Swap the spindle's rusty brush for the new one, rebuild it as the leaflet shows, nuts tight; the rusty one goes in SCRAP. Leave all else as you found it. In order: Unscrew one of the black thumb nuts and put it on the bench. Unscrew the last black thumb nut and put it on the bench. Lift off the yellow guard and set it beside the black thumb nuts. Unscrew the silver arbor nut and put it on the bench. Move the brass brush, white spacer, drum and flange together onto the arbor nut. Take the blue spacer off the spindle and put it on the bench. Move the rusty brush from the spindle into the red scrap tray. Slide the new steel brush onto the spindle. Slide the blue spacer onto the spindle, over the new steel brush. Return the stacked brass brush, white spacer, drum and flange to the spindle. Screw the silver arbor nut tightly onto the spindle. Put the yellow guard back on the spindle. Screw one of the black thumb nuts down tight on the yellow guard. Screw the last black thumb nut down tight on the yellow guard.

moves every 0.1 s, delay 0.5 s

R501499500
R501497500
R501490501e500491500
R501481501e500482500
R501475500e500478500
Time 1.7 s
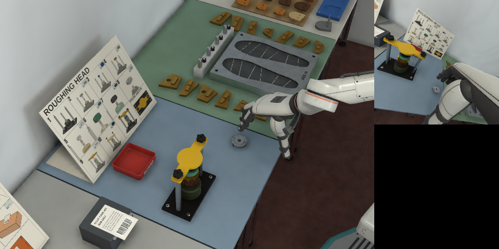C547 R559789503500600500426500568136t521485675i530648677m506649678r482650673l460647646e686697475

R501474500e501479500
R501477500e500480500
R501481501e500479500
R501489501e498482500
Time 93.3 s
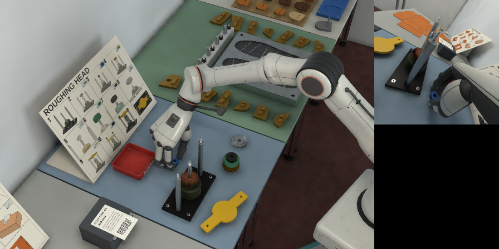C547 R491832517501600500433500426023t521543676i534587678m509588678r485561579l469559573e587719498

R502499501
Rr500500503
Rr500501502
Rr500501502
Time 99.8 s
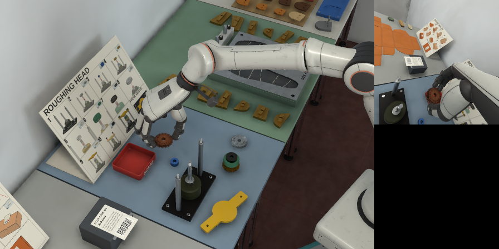C547 R482785502502600500404502473050t521531676i533603678m509602678r486560580l469559572e604696478

R493546507500499502500
R498537503
R500524501
R501509500
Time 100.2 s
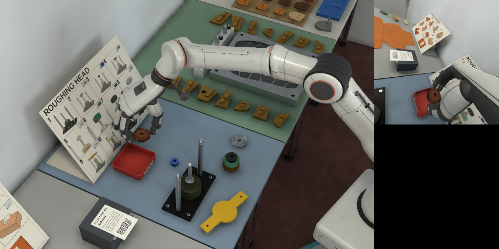C547 R465795513503600500404503471050t521532676i533603678m509602678r486560579l469559572e587713487

hold
hold
hold
R502507500
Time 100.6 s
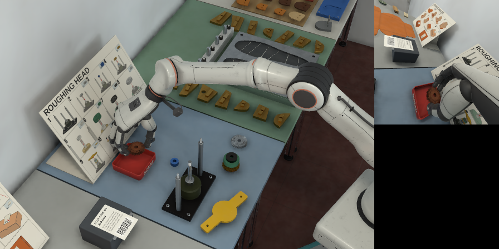C547 R460815517502600500405502469050t522531677i533603678m509602678r486561579l469559572e580723491

R502516500500499501500
R502523500
R501523501500500500500t500512498i500494499
R501518500
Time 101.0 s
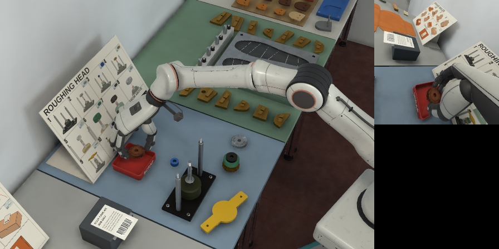C547 R460818517501600500405501469050t522531677i533603678m509602678r486561579l469559572e580723491

R501511500t500509498i500495499m500495498
Rt500503500i499498500m500498500
R501499500t500499500i499501500m500501500
Rt500499500i499502500m500502500
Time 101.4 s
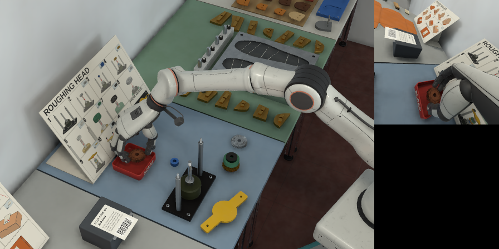C547 R460824517500600500405500468050t522531677i533603678m509602678r486561579l469559572e579725492

Rt500499500i500502500m500502500
Rt500498500i500503500m500502500
Ri500502500m500503500
Rt500498500i500501500r500499502l500499502
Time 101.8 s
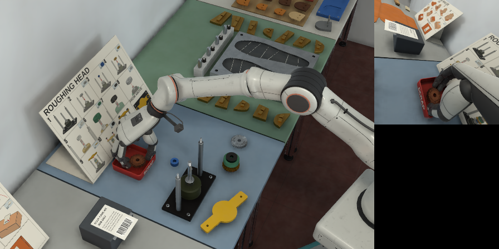C547 R460830517501600500405501468050t522531677i534603678m509602678r486561579l469559572e578728493

Rr500495505l501496504
R502498500r500499507l500499506
R502493500i500499500r500499505l501499504
R501486500r500499503l501500503
R501477500r500500503l500500502
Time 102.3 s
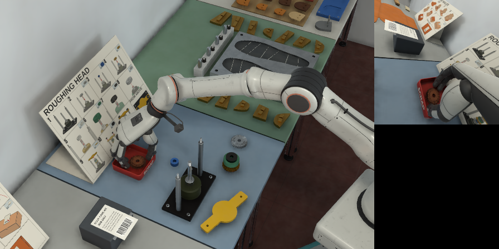C547 R460830517501600500405501468057t522528677i533607678m509605678r486561579l469559572e578728493

R504473501r500500503l500500504
R515474504500501500500r500500503
R528480507500503500500t500497500i500502500m500502500r499500503
R541485511500505500500t500496500i500504500m500503500r499500503l501500502
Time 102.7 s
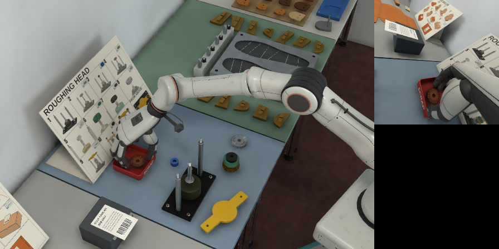C547 R460829517501600500405501468058t522527677i533607678m509607678r486559586l469557578e578727492

R549489513500506499500t500496500r500500503
R553492514499506499500l501499501
R554495514499506499500r500499502l500499501
R554497514500506499500l500499501
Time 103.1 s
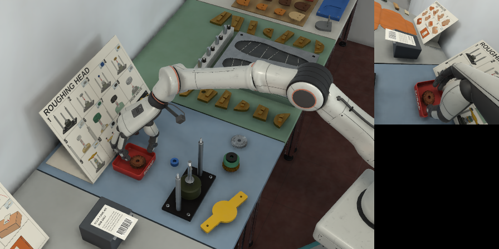C547 R463819517500600500405500469058t522527677i533606678m509607678r486558589l469557582e582721492

R555499514500506498500
R555499514500506498500
R553500514500506498500
R555502514499506498500
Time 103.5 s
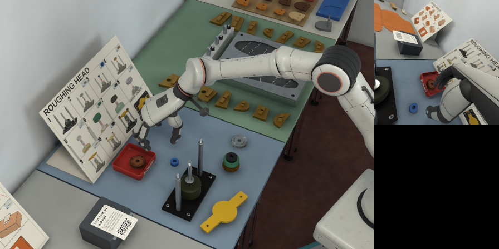C547 R482814523499600500403500477065t521523677i533610678m509610678r486558593l470556584e596706490

R553503514499506499500
R553505514500507499500
R553508514500507498500
R550513513500506498500
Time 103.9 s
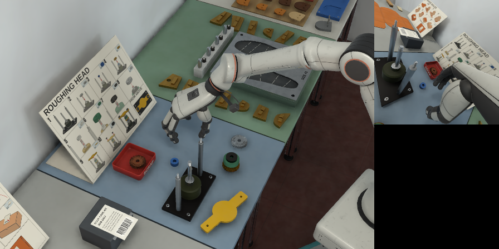C547 R505814529499600500401499487065t521523677i533610678m509610678r486557594l469555585e610696488

R541517511500506498500
R527520507500504498500
R514518503500502499500
R505511501500501499500
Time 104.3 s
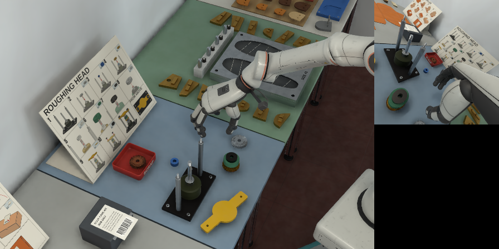C547 R528815536499600500400499497065t521523677i533610678m509610678r486557594l469555585e622690485

R502503500
hold
hold
R501505500
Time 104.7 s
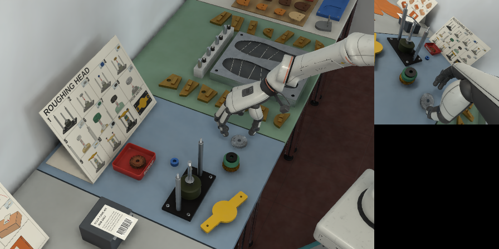C547 R546822541500600500400500506065t521523677i533610678m509610678r486557594l469555585e628688485

R501510500
R501513499
R501514499
R501512499
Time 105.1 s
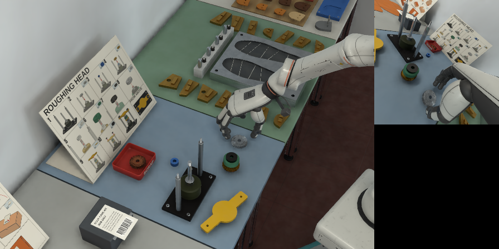C547 R547824541501600500400501507065t521523677i533610678m509610678r486557594l469555585e627689486

R500506500t500503500i500497500m500496500
R501502500t500509500i500491500m500491500
Rt500512500i500488500m500488500
Rt500512500i500494500m500494500
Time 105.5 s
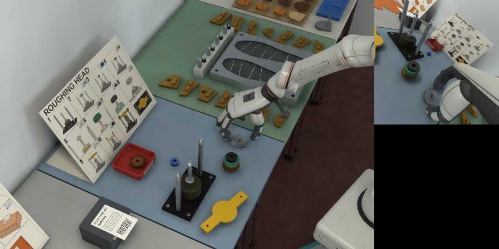C547 R547827541501600500400501507065t521523677i533610678m509610678r486557594l469555585e626690488

Rt500500499i500502500m500494500
Rt500504499i500498499m500498499r500500499l501500499
Rt500507498i500495499m500496498r500500496l501501496
Rt500511498i500494499
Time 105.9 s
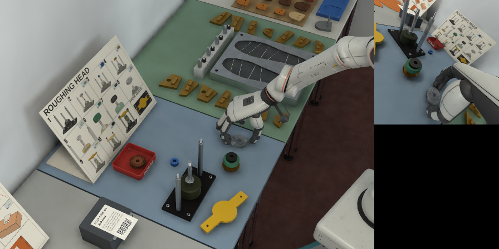C547 R547832541501600500400501507060t522525677i533606678m509606678r486557594l469555585e624691490

Rt501510499r500500496l501501496
Rr500500496l501501496
Rr500501496
Rm500496499r500501496l500501497
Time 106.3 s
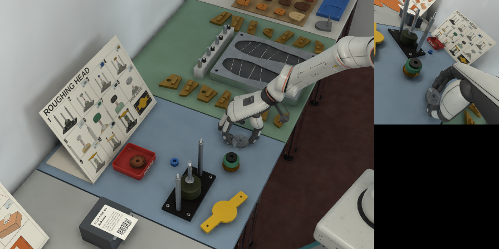C547 R547832541501600500400501507052t521527677i533602678m509600678r486557594l469555585e624691490

R500498500r500501496l500501497
R500495500
R500490500r500501496l500501497
R501488499
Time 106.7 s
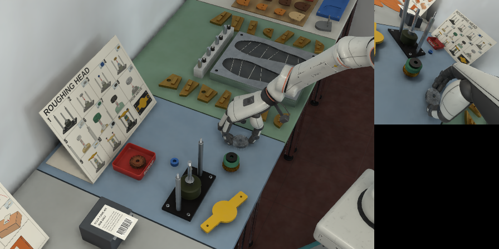C547 R547832541501600500400501507050t521529677i534601678m509600678r486557588l470557579e624691490

R501489499
R501491500r499502498l500501498
hold
hold
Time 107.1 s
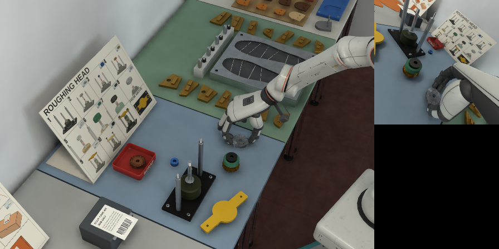C547 R547831541501600500400501507050t522529677i534601678m509600678r486558584l469558575e624691489

hold
R501499499
hold
R500499498
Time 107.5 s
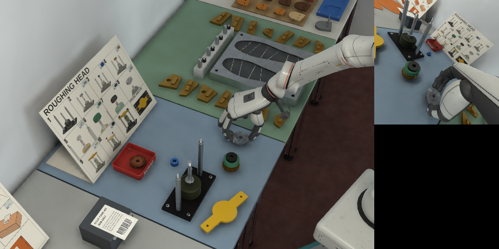C547 R547827541501600500400501507050t522529677i534601678m509600678r486559581l469559573e626689487

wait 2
R501499500
hold
R501497500
R501489499
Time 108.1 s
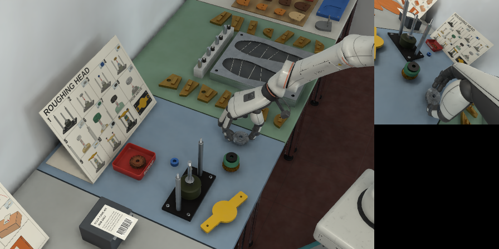C547 R547827541501600500400501507050t522529677i534601678m509600678r485560580l469560572e626689487

R501479499500499500500
R500468498500498500500
R498460498500498500500
R497455495500497500500
R495454493499497499500
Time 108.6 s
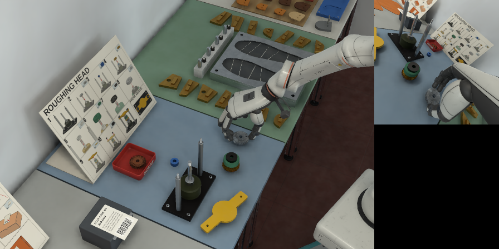C547 R547826540501600500400501507050t522529677i534601678m509600678r485560580l469560572e627689487

R493457490499497499500
R489457487499496499500
R487460482499496499500
R483464479499496500500
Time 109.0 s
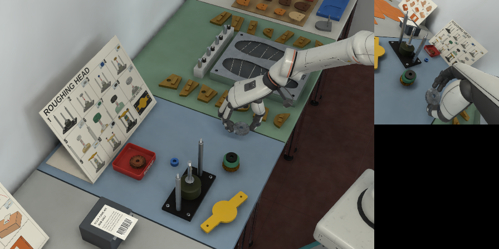C547 R546812540500600500400500504050t522529677i534601678m509600678r485560580l469560572e631686481

R480470475499495500500
R476475471499495500500
R474482468500495500500
R474489467500495500500
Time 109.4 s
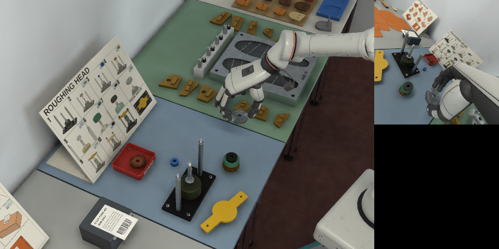C547 R542793535501600500400501499050t522529677i534601678m509600678r485560580l469560572e637684472

R473494465499496501500
R472497465499496501500
R472499465499496501500
R472500465499496501500
